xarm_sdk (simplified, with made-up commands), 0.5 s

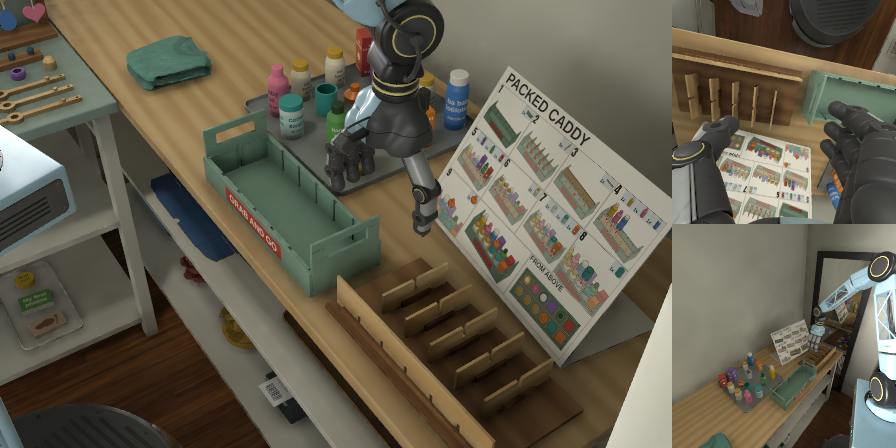R 475 -431 1048, 1 4 -100, 15 99 4, 117, tips 0 -74 176, 30 67 178, 0 67 178, -30 67 178. Base. Camera -249 -943 1778, 57 48 -67, 64 -77 0
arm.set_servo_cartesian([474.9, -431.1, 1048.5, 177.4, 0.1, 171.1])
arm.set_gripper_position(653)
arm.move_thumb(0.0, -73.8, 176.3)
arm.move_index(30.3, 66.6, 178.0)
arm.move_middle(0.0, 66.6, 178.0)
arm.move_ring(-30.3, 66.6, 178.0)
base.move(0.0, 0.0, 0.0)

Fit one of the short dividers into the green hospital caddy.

arm.set_servo_cartesian([483.8, -410.4, 1040.3, 176.5, 0.2, 169.2])
arm.set_gripper_position(459)
arm.move_thumb(0.0, -58.7, 175.9)
arm.move_index(30.3, 44.5, 178.0)
arm.move_middle(0.0, 44.4, 178.0)
arm.move_ring(-30.3, 44.4, 178.0)
